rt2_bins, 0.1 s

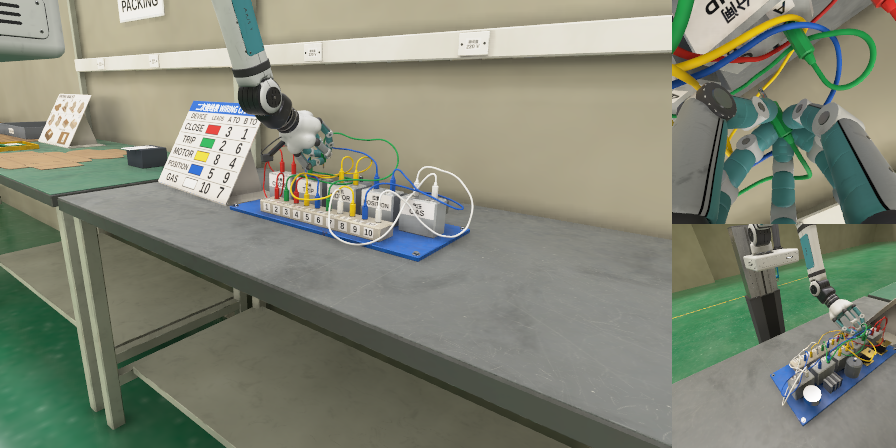R 783 4 158, 85 1 -52, 52 0 85, 14, tips 0 -22 144, 11 -4 147, 8 9 146, -7 8 146, -10 -4 147. Camera -80 -672 302, 77 57 -29, 59 -80 2

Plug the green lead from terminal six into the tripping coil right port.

0 129 129 123 128 128 128 230 128 128 128 128 128 128 128 128 128 128 128 128 128 128 128
